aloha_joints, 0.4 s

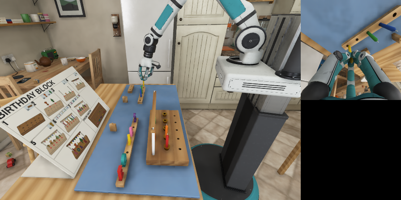R joints 8 33 109 10 26 -29, 616 -53 105, 22 5 -98, 95 22 22, 7, tips 0 -10 147, 10 -3 148, 7 9 147, -7 10 148, -11 -3 147. Torso joints 766. Base. Camera 311 825 473, 25 -83 -51, -96 -27 -2
[0.131, 0.579, 1.903, 0.180, 0.456, -0.512, 0.04, 0.000, -0.010, 0.147, 0.010, -0.003, 0.148, 0.007, 0.009, 0.147, -0.007, 0.010, 0.148, -0.011, -0.003, 0.147, 0.766, 0.000, 0.000, 0.000]

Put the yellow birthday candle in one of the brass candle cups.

[-0.006, 0.364, 2.152, 0.126, 0.411, -0.331, 0.00, 0.000, -0.004, 0.145, 0.002, 0.000, 0.144, 0.003, 0.004, 0.143, -0.002, 0.003, 0.143, -0.004, -0.001, 0.143, 0.766, 0.000, 0.000, 0.000]
